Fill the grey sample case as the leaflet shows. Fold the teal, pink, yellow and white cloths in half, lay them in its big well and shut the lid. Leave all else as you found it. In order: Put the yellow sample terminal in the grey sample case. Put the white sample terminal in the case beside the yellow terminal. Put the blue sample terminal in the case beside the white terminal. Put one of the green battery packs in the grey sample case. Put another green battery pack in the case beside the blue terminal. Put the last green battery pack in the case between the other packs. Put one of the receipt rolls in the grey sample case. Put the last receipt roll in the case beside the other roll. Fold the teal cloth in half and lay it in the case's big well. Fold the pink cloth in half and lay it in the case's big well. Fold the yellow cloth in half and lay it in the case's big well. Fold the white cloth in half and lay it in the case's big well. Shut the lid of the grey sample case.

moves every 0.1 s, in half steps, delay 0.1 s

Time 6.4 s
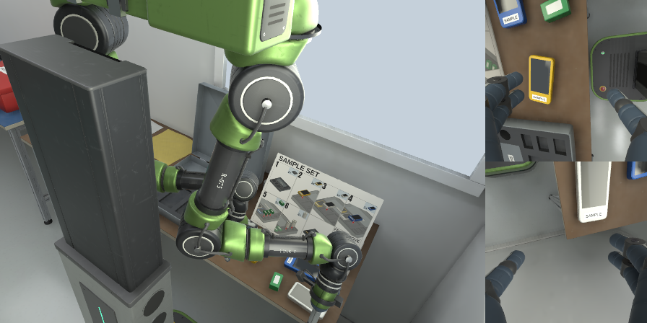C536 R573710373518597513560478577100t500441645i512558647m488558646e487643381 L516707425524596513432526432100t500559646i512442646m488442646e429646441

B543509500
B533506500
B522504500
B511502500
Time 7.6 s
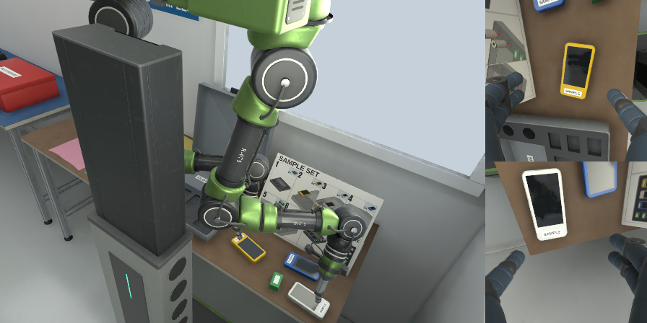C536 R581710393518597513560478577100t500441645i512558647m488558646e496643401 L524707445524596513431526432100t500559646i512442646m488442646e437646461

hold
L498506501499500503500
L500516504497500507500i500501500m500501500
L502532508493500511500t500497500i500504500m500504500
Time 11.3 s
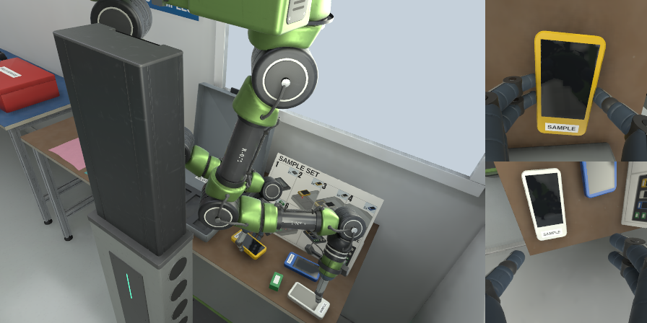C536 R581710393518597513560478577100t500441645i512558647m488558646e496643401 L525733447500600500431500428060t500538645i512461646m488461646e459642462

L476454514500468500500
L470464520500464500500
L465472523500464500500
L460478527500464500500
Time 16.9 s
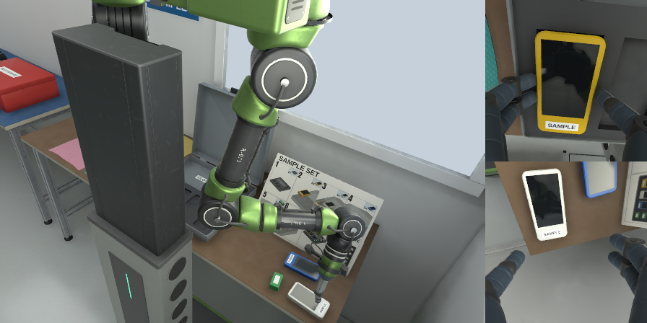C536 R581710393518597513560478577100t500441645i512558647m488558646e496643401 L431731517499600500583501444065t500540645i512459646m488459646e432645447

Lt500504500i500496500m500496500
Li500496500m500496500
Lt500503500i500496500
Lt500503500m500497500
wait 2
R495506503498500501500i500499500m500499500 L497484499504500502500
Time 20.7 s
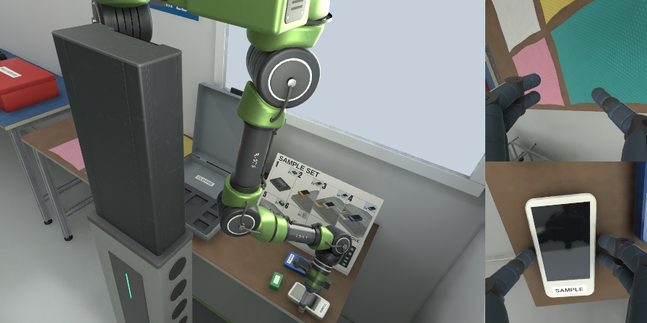C536 R573739398500600500560500580072t500455646i512544647m488544646e508645398 L385698542474581552539558429061t500539646i512462647m488462647e436646451

Rt500503500i500497500m500497500
Rt500509498i500493499m500493499
Rt500519496i500486498m500486498
Rt500524494i500481497m500482497
Rm500482497
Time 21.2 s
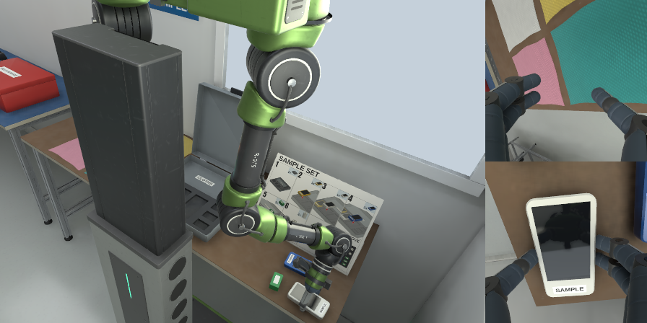C536 R573739397500600500560500580061t500461645i512539646m488539646e508645398 L385698542474581552539558429061t500539646i512462647m488462647e436646451

Rt500524494i500478496m500478496
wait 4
R502500499
hold
hold
hold
R501480502500504500500
R500460504500508500500
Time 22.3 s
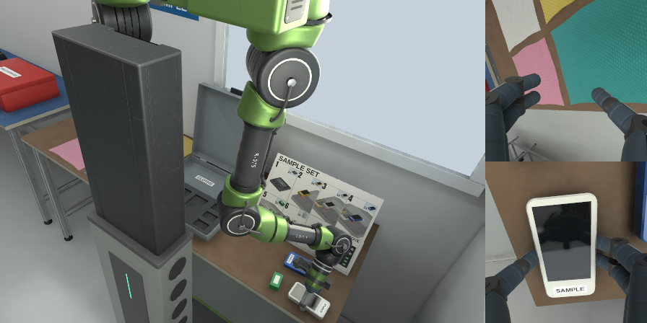C536 R573739397500600500560500580060t500462645i512539646m488539646e508645398 L385698542474581552539558429061t500539646i512462647m488462647e436645451

R501448513501514497500
R500448523501522495500
R499458538506528487500
R501468551510530482500
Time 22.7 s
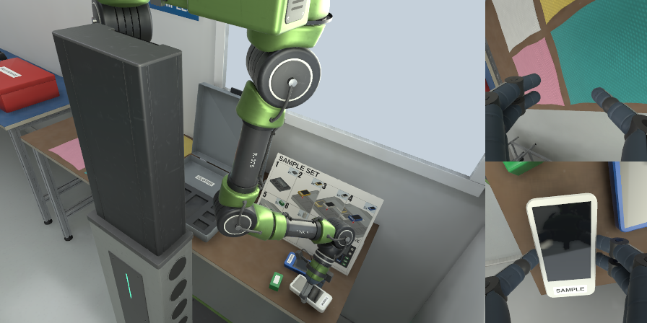C536 R574731400502600500568498573060t500462645i512539646m488539646e506645398 L385698542474581552539559429061t500539646i512462647m488462647e436646451

R497476560512532481500
R494482567513536483500
R488486566513540487500
R480490564514542492500
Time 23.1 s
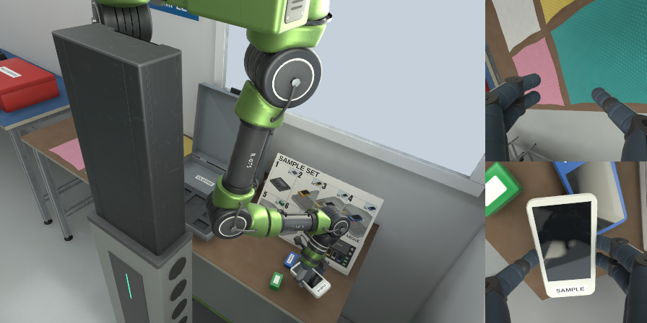C536 R574727411514599505580486558060t500462645i512539646m488539646e502644395 L385698542474581552539558429061t500539646i512462647m488462647e436646451

R472492561512542497500
R462494565512544500500
R453494568509544506500
R445494571507544512500
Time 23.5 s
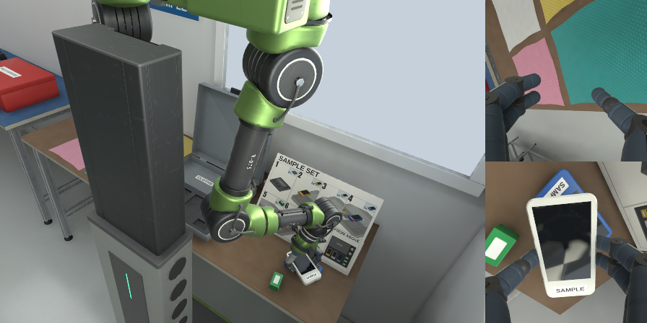C536 R569726422518598507592481535060t500462645i512539646m488539646e500643392 L385698542474581552539558429061t500539646i512462647m488462647e436646451

R438494575504542519500
R433496578501540521500
R428496578496534524500
R424498579491532524500
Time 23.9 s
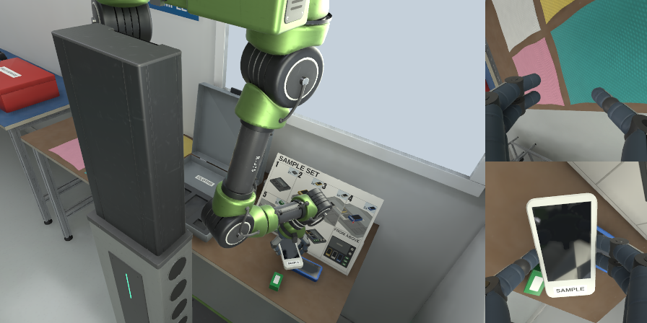C536 R558725436510599504599490510060t500462645i512539646m488539646e502643388 L385698542474581552539558429061t500539646i512462647m488462647e436646451

R419496575493532519500
R416496574497534511500
R413496569500536504500
R412496563504534502500
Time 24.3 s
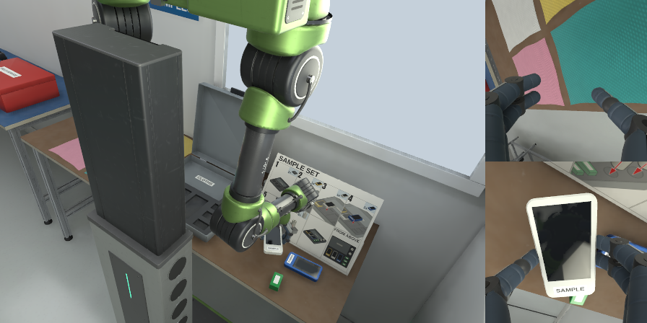C536 R544725449501600499600499491060t500462645i512539646m488539646e507644385 L385698542474581552539558429061t500539646i512462647m488462647e436646451

R413494557504530502500
R413492553504524502500
R413492553503522501500
R410492552503520501500
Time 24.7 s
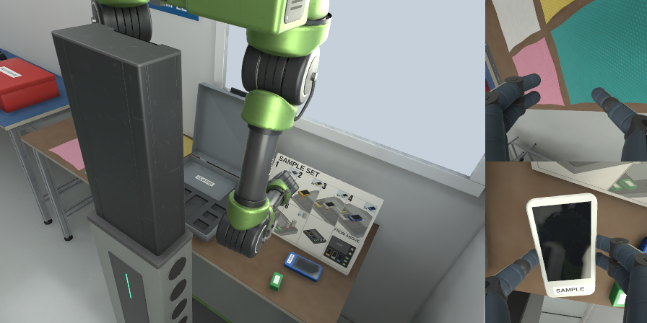C536 R529724459501600499597499474060t500462645i512539646m488539646e511643380 L384698542474581552539558429061t500539646i512462647m488462647e436646451

R409492550503520501500
R406492550501518502500
R406492550501518502500
R406492550501520502500
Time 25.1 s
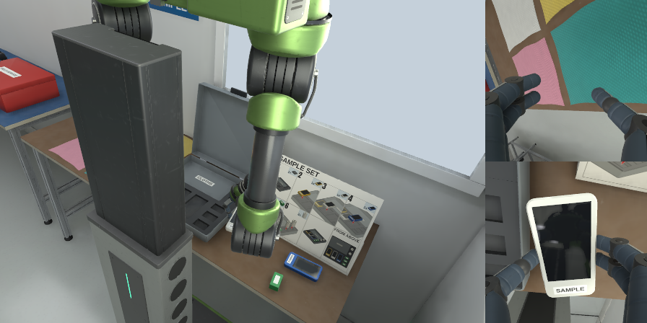C536 R513723468501600499593499463060t500462645i512539646m488539646e517644379 L385698542474581552539558429061t500539646i512462647m488462647e436646451

R406494550503520501500
R406494550503520501500
R406494550504518502500
R406496550504516502500
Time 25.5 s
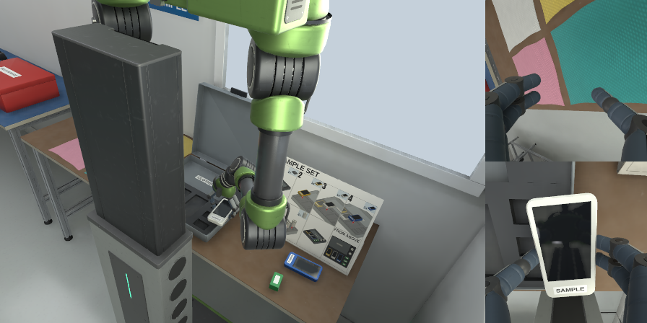C536 R497722476501600499588498453060t500462645i512539646m488539646e523645384 L385698542474581552539558429061t500539646i512462647m488462647e436646451

R405496552503512501500
R404498553501508502500
R404498553
R404498553501504502500
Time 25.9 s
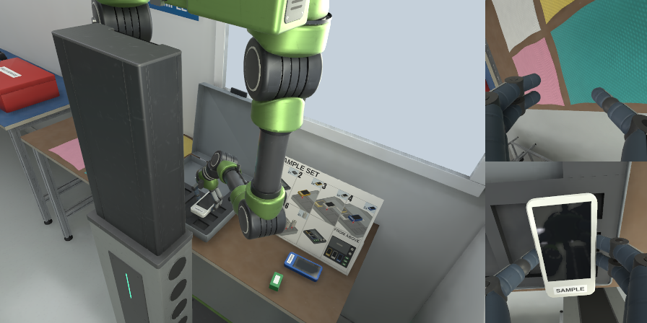C536 R481722486501600499585499447060t500462645i512539646m488539646e523646395 L385698542474581552539558429061t500539646i512462647m488462647e436646451

R405498555
R407500554
R410500552501502502500
R415502549501504502500
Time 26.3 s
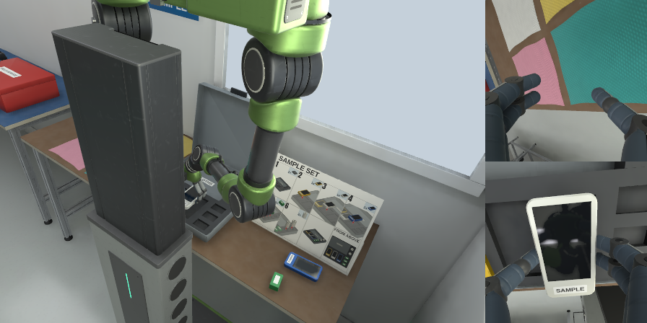C536 R464722495501600500584499445060t500462645i512539646m488539646e517646409 L384698542474581552539558429061t500539646i512462647m488462647e436646451

R427506542
R441512533
R459520525
R474524516
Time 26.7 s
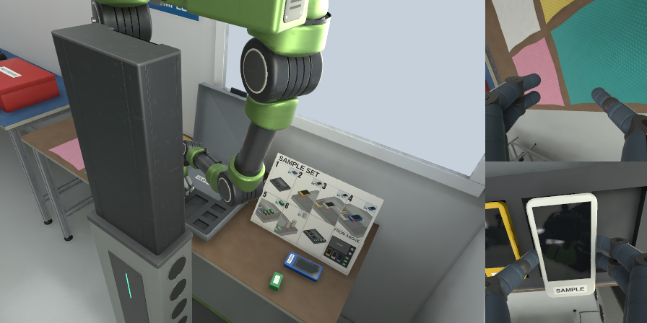C536 R452724503500600500583499444060t500462645i512539646m488539646e509643421 L384698542474581552539558429061t500539646i512462647m488462647e436646451

R487518506
R496508500
R499500498
hold
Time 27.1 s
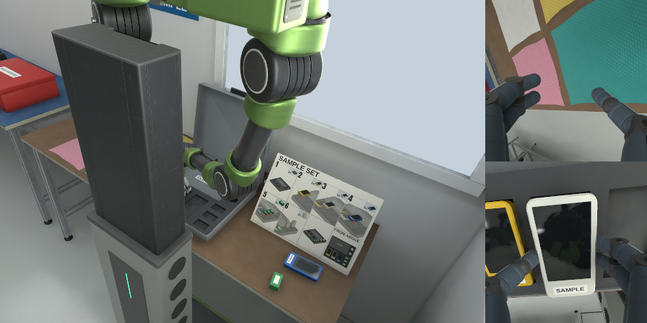C536 R449727504500600500583500444060t500462645i512539646m488539646e506642425 L384698542474581552539558429061t500539646i512462647m488462647e436645451

hold
R499504498
R497510499499502498500
R497516499
R499516498
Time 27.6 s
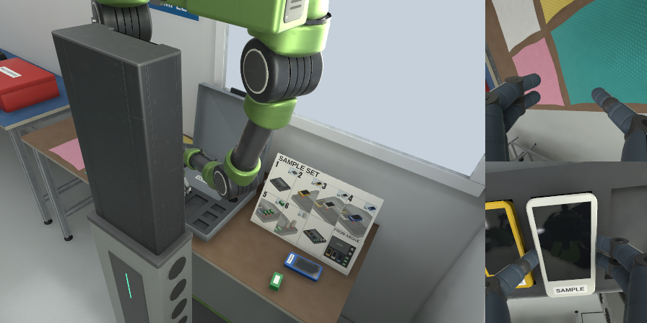C536 R449728505500600499583499444060t500462645i512539646m488539646e506642426 L384698542474581552539558429061t500539646i512462647m488462647e436645451

R501516497t500523496
R501512497
hold
hold
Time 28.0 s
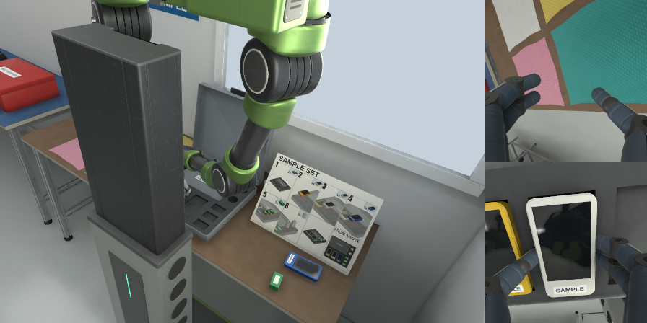C536 R449731505501600499582499443060t500462645i512539646m488539646e505641427 L384698542474581552539558429061t500539646i512462647m488462647e436645451

hold
hold
R502504496500498500500
R504506495t500518497i500484497m500484497
Rt500506499i500494499m500495499
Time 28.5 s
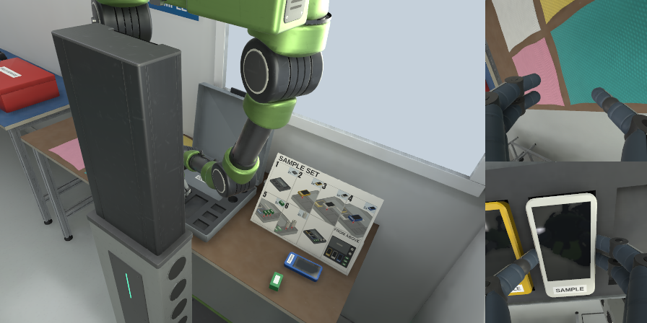C536 R449731505501600500583499444060t500461645i512539646m488538646e505641427 L384698542474581552539558429061t500539646i512462647m488462647e436645451

Rt500499500i500501500m500501500
Rt500498500i500502500m500502500
Rt500497500i500504500m500504500
Rt500497500i500504500m500504500
Rt500497500i500504500m500504500
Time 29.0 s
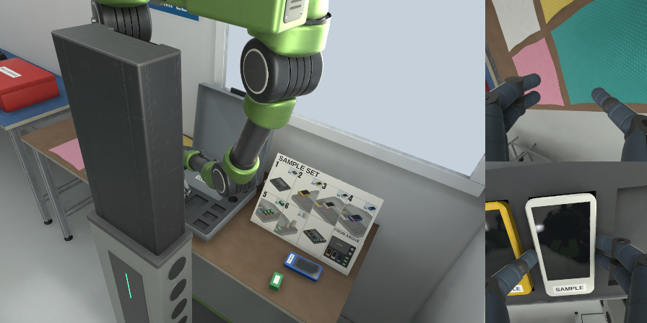C536 R449731505500600500583499444065t500459645i512541646m488541646e505641427 L384698542474581552539558429061t500539646i512462647m488462647e436645451

Rt500497501i500504501m500504501
Rt500497501i500504501
Rt500497500m500504501
Rt500497500
hold
Ri500503500
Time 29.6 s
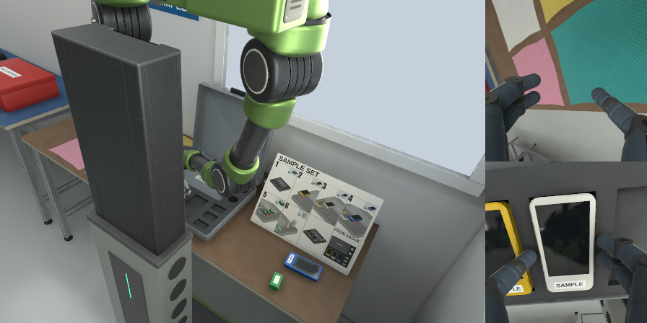C536 R449731505501600500583499444072t500455645i512544647m488544647e505641427 L384698542474581552539558429061t500539646i512462647m488462647e436645451

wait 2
R506484494
R511464491500498500500t500498500m500504500
R528446481501494502500t500499500i500499500m500501500
R553444463500488500500i500499500
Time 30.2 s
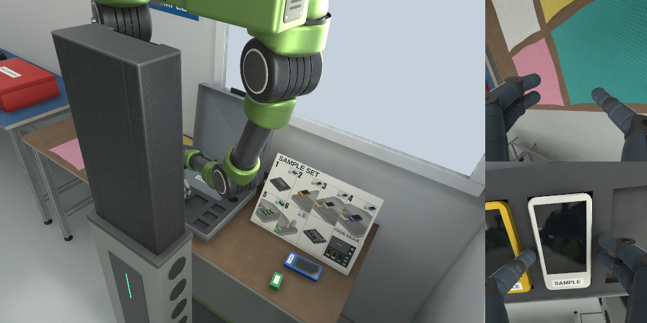C536 R450729505501600499583499444075t500454645i512546646m488546647e506642426 L384698542474581552539558429061t500539646i512462647m488462647e436646451

R578456448500484500500
R597472439500482500500t500499500i500501500
R602486433500478500500
R604494432500474500500
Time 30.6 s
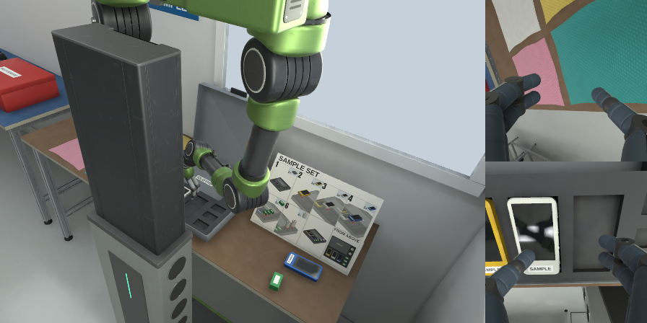C536 R461721498500600500587500451076t500454645i512546646m488546647e514645414 L384698542474581552539558429061t500539646i512462647m488462647e436645451

R604498432500468500500
R603502435500464500500m500501500
R602502433500460500500
R601504435500458500500
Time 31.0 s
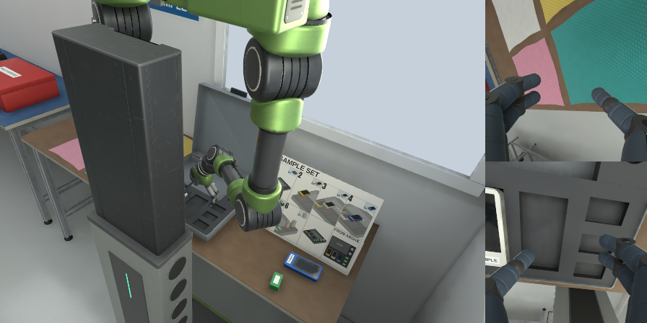C536 R479720486500600500594500467076t500453645i512546646m488546647e521646400 L385698542474581552539558429061t500539646i512462647m488462647e436646451

R601504435499456498500
R601506435499456498500t500499500
R601506435499456498500
R601506435499458498500
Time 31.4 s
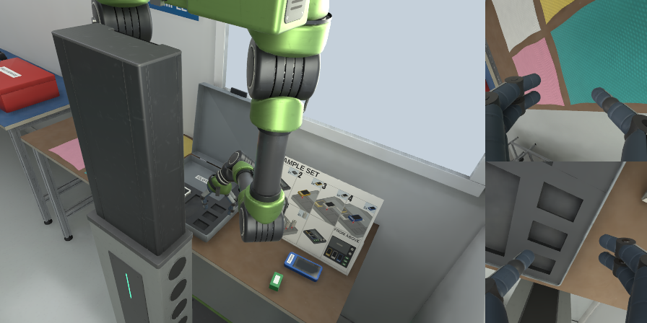C536 R497721475499600501600501492077t500453645i512546646m488547647e522646390 L385698542474581552539558429061t500539646i512462647m488462647e436646451

R602506433499458498500
R603508435499458498500t500499500i500501500m500501500
R603508435498456497500
R603510435498458497500
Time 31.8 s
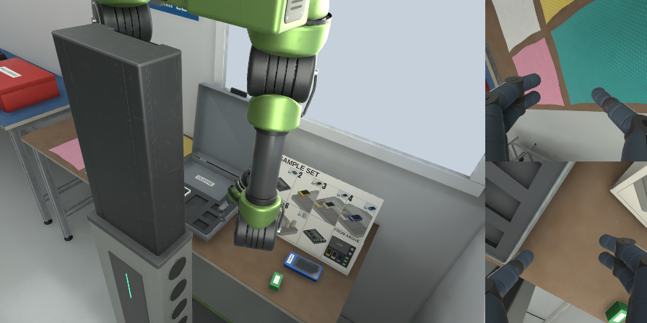C536 R514722464499600501598501518078t500452645i512547646m488547647e518645384 L385698542474581552539558429061t500539646i512462647m488462647e436646451

R602510433503460493500
R601510435508464490500t500499500i500501500
R599508436511464484500
R598508438512464481500
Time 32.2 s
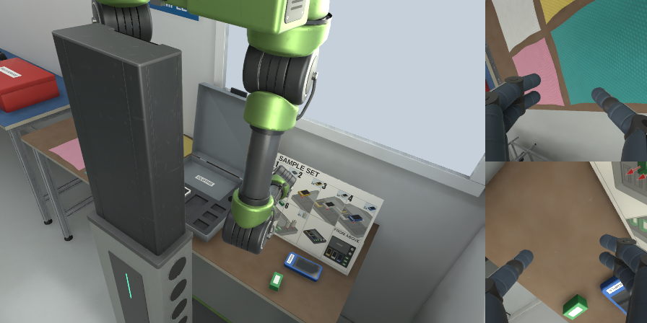C536 R532723453500600504591498541079t500452645i512547646m488547647e513644383 L385698542474581552539558429061t500539646i512462647m488462647e436646451

R600508437510464478500
R601510439506462480500
R603510438500460481500
R603510442493460485500
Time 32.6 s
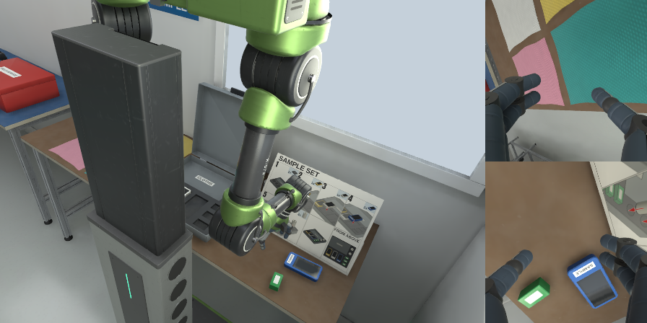C536 R549725443508599512580486559080t500451645i512548646m488547647e506643382 L385698542474581552539558429061t500539646i512462647m488462647e436646451

R600512444489460490500
R593514449486460497500
R582518458485460502500
R566524467483462506500
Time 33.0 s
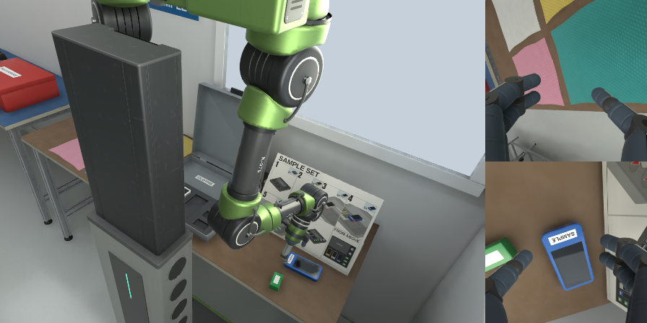C536 R565727434510599511563485577080t500451645i512548646m488547647e506644389 L385698542474581552539558429061t500539646i512462647m488462647e436646451

R546540479483474510500
R529556490482488513500
R514558496487498510500
R506550499491500505500
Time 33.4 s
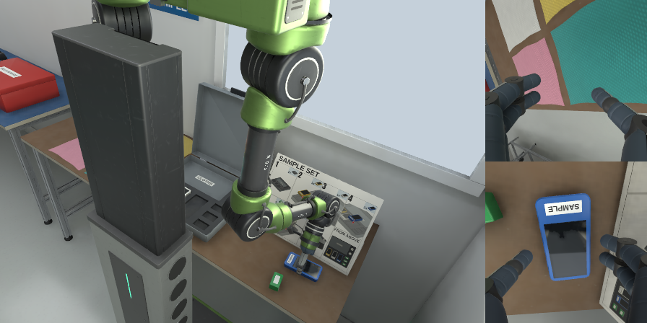C536 R574733429502600503549496587080t500451645i512548646m488547647e515646396 L385698542474581552539558429061t500539646i512462647m488462647e436646451

R502530499
R500514500
hold
Rm500501500
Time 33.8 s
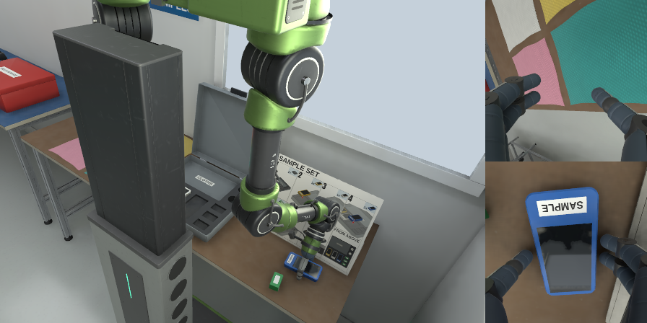C536 R575740429500600500549500587080t500451645i512548646m488547647e520646400 L385698542474581552539558429061t500539646i512462647m488462647e436645451

hold
Rt500504500i500496500m500497500
R498498501t500506500m500496500
R497496502501500502500t500512500i500491500m500491500
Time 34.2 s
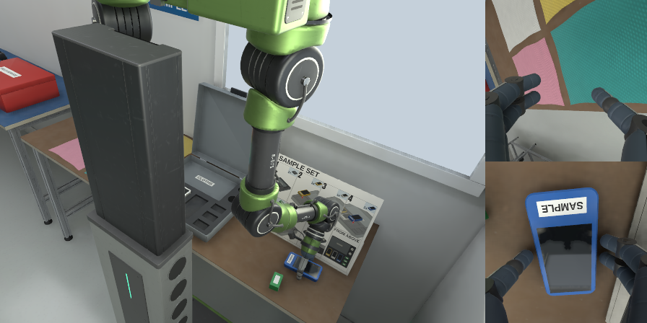C536 R575740429500600500549500587077t500453645i512547646m488547647e520646400 L385698542474581552539558429061t500539646i512462647m488462647e436645451

Rt500519498i500485499m500485499
Rt500525495i500479497m500479497
Rt500523495i500481497m500481497
Rt500524494i500478496m500478496
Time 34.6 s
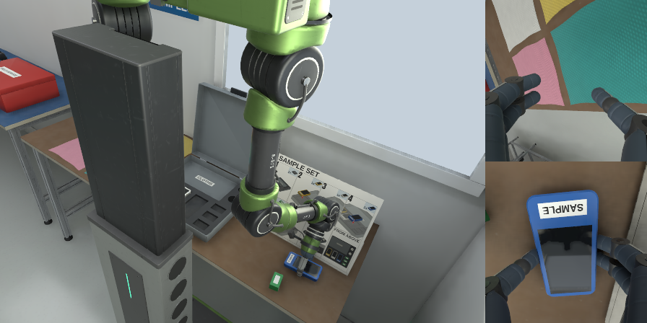C536 R574739430500600500549500587060t500463645i512540646m488540646e520646400 L385698542474581552539558429061t500539646i512462647m488462647e436646451

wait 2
R496480498502498499500
R493460497502494499500
R483446499504486495500
R471444501506476491500
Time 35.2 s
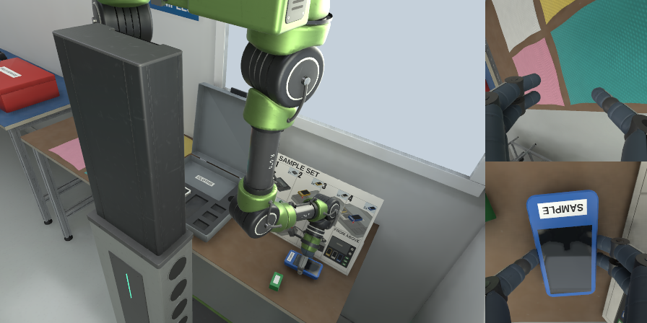C536 R574736430500600501548499588060t500463645i512540646m488540646e518646399 L385698542474581552539558429061t500539646i512462647m488462647e436646451

R449452512506468491500
R431462525508464493500
R421474536507462496500
R417480541507462496500
